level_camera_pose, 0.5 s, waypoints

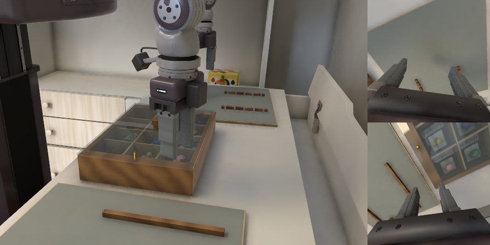R -6 251 533, 0 100 1, 51 -1 86, 44. L 62 248 1121, 0 100 0, 65 0 76, 94. Base. Camera 361, 1 37 93, 100 -2 0
R499563383500600501551499586044 L516562530500600500565500576094 B500500500

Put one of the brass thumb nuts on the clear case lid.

R508563350501600500559499581044 L515562530 B501500500
